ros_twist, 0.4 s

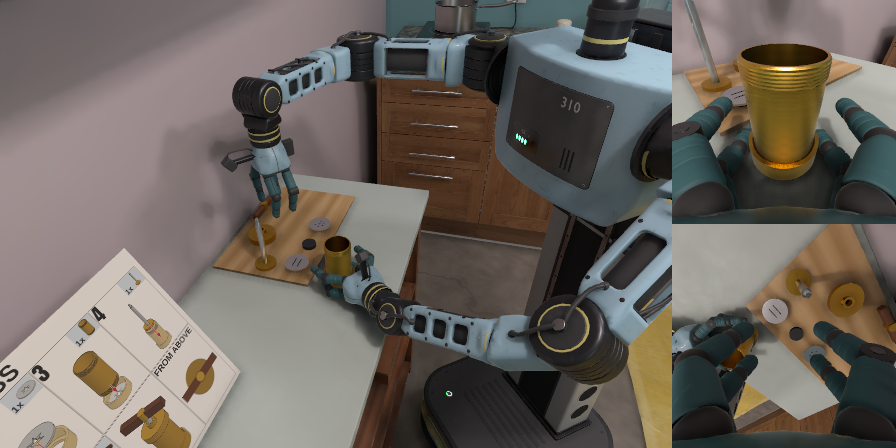R 534 -267 184, -1 1 -100, 18 -98 -1, 54, tips 19 -35 131, 19 35 131, -19 35 131, -19 -35 131. L 438 -183 32, 17 -97 -18, -98 -18 0, 95, tips 19 55 131, 19 -56 131, -19 -38 134, -19 38 133. Base. Camera 672 512 694, -26 -76 -60, -93 36 -6

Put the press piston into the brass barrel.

right_twist: {linear: {x: 0.033, y: -0.029, z: -0.018}, angular: {x: 0.00, y: 0.00, z: 0.00}}
right_gripper: {position: 0.054}
right_thumb: {thumb_x: 0.000, thumb_y: 0.000, thumb_z: 0.000}
right_index: {index_x: 0.000, index_y: 0.000, index_z: 0.000}
right_middle: {middle_x: 0.000, middle_y: 0.000, middle_z: 0.000}
right_ring: {ring_x: 0.000, ring_y: 0.000, ring_z: 0.000}
left_twist: {linear: {x: 0.000, y: 0.000, z: 0.000}, angular: {x: 0.00, y: 0.00, z: 0.00}}
left_gripper: {position: 0.095}
left_thumb: {thumb_x: 0.000, thumb_y: 0.000, thumb_z: 0.000}
left_index: {index_x: 0.000, index_y: 0.000, index_z: 0.000}
left_middle: {middle_x: 0.000, middle_y: 0.000, middle_z: 0.000}
left_ring: {ring_x: 0.000, ring_y: 0.000, ring_z: 0.000}
cmd_vel: {linear: {x: 0.000, y: 0.000}, angular: {z: 0.000}}
